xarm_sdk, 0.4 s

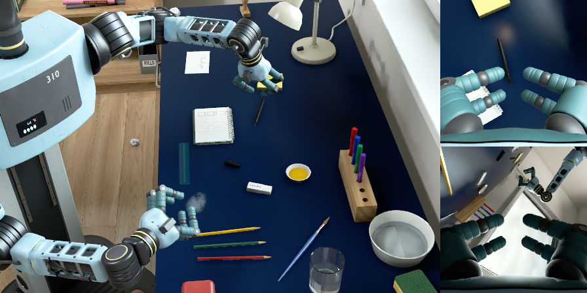R 436 102 151, -18 98 -8, -71 -7 70, 22, tips 19 -19 109, 19 19 109, -19 19 109, -19 -19 109. L 266 576 101, 0 33 -94, 97 23 8, 22, tips 19 19 109, 19 -19 109, -19 -19 109, -19 19 109. Camera 1162 -536 1150, -52 54 -66, 74 67 -4
right.set_servo_cartesian([435.8, 101.9, 150.8, 96.6, 44.9, -164.9])
right.set_gripper_position(165)
right.move_thumb(18.6, -19.1, 109.2)
right.move_index(18.6, 18.8, 109.1)
right.move_middle(-18.6, 18.8, 109.1)
right.move_ring(-18.6, -18.8, 109.1)
left.set_servo_cartesian([266.0, 576.0, 101.3, 175.2, -18.7, 105.1])
left.set_gripper_position(166)
left.move_thumb(18.6, 19.1, 109.4)
left.move_index(18.6, -18.9, 109.0)
left.move_middle(-18.6, -18.9, 109.0)
left.move_ring(-18.6, 18.9, 109.0)

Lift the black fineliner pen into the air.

right.set_servo_cartesian([441.4, 124.7, 130.7, 100.8, 60.4, -158.0])
right.move_thumb(18.6, -19.2, 108.9)
right.move_index(18.6, 18.9, 109.2)
right.move_middle(-18.6, 18.9, 109.2)
right.move_ring(-18.6, -18.9, 109.2)
left.set_servo_cartesian([249.2, 591.5, 57.5, 179.7, -24.5, 115.6])
left.set_gripper_position(168)
left.move_thumb(18.6, 19.2, 109.5)
left.move_index(18.6, -19.3, 109.2)
left.move_middle(-18.6, -19.3, 109.2)
left.move_ring(-18.6, 19.3, 109.2)
